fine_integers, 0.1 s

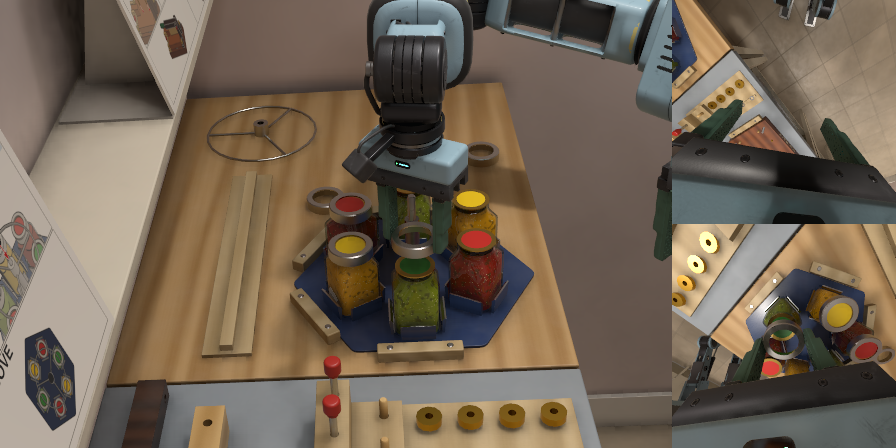R 455 -389 133, -1 0 -100, 29 -96 0, 53. L 431 -32 252, 0 0 -100, 0 100 0, 110. Base. Camera 1119 285 805, -52 -64 -57, -74 66 -6
45465,-38851,13253,31051,4670,-103,5303,43081,-3177,25205,-28,31394,-7,11000,0,0,0

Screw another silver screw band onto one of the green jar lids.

45754,-38454,11953,30879,5753,33,4381,43091,-3181,25208,-27,31396,-16,11000,-11,0,3
